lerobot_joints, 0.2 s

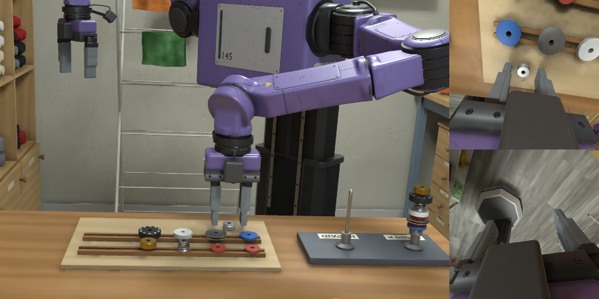R joints 169 -16 -25 131 41 -57 -25, 362 -340 219, 0 0 -100, 0 -100 0, 94. L joints 82 62 80 113 -74 -90 126, 446 250 32, 0 0 -100, 73 -68 0, 40. Torso joints 761. Base. Camera 1221 926 420, -72 -65 -25, -68 73 5
{"right_j1.pos": 169.5, "right_j2.pos": -16.5, "right_j3.pos": -24.6, "right_j4.pos": 131.2, "right_j5.pos": 41.2, "right_j6.pos": -56.9, "right_j7.pos": -25.2, "right_grip.pos": 100, "left_j1.pos": 82.1, "left_j2.pos": 62.3, "left_j3.pos": 79.6, "left_j4.pos": 113.4, "left_j5.pos": -73.9, "left_j6.pos": -90.2, "left_j7.pos": 126.4, "left_grip.pos": 43, "t1.pos": 760.6, "forward.pos": 0.0, "left.pos": 0.0, "turn_left.pos": 0.0}

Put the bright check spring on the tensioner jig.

{"right_j1.pos": 169.5, "right_j2.pos": -16.5, "right_j3.pos": -24.6, "right_j4.pos": 131.2, "right_j5.pos": 41.2, "right_j6.pos": -56.9, "right_j7.pos": -25.2, "right_grip.pos": 100, "left_j1.pos": 81.4, "left_j2.pos": 62.1, "left_j3.pos": 79.1, "left_j4.pos": 112.9, "left_j5.pos": -75.2, "left_j6.pos": -88.8, "left_j7.pos": 125.8, "left_grip.pos": 43, "t1.pos": 760.6, "forward.pos": 0.0, "left.pos": 0.0, "turn_left.pos": 0.0}
